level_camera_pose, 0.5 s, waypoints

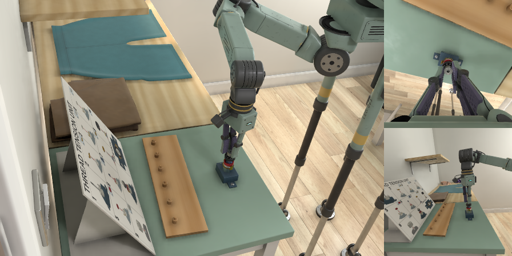R 180 780 878, 0 100 0, -57 0 82, 17. Camera 885, 6 63 77, 100 -9 0
R545695469500600500443500582017

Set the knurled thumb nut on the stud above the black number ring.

R545695469500600500545500589009
